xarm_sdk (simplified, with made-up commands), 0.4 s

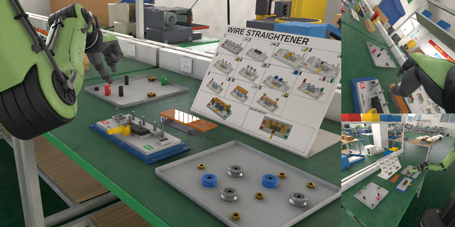R 485 -288 181, 36 -22 -91, 93 2 37, 18, tips 15 24 124, 15 70 126, 6 44 74, -10 40 66. Base. Camera -415 -567 423, 93 13 -35, 14 -99 1
arm.set_servo_cartesian([485.0, -288.5, 181.2, 158.0, 12.4, 86.4])
arm.set_gripper_position(157)
arm.move_thumb(14.8, 24.0, 124.1)
arm.move_index(14.9, 70.0, 125.7)
arm.move_middle(5.8, 43.5, 73.5)
arm.move_ring(-10.1, 40.4, 65.8)
base.move(0.0, 0.0, 0.0)

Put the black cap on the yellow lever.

arm.set_servo_cartesian([549.1, -212.4, 171.8, 171.0, 9.8, 92.0])
arm.set_gripper_position(155)
arm.move_thumb(15.0, 23.7, 124.1)
arm.move_index(15.1, 69.6, 125.6)
arm.move_middle(5.7, 43.7, 73.5)
arm.move_ring(-10.0, 40.4, 65.2)
